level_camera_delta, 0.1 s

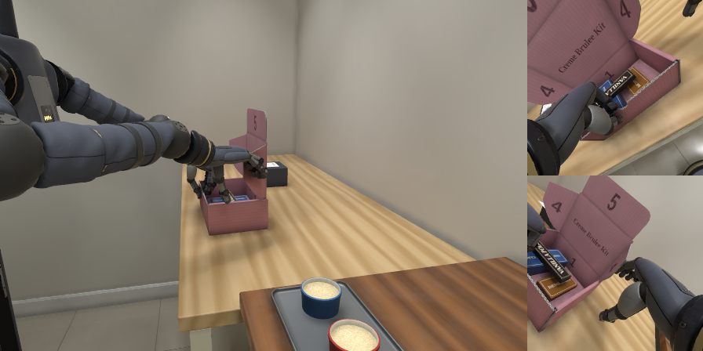R -53 218 766, 33 90 29, 67 -44 60, 84, tips 15 -2 125, 22 96 125, 4 97 126, -13 97 121, -27 96 107. L -176 291 927, 2 100 0, -99 2 -15, 0, tips 16 -38 123, 20 -50 125, 6 -49 125, -12 -47 121, -27 -48 109. Base. Camera 357, 0 25 97, 100 0 0

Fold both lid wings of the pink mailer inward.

R489501517500500500500t500500500i501501500m500500500r500500500l499501500 L498506499500500501500t505464479i499520490m499511494r501505497l500499500 B500500500
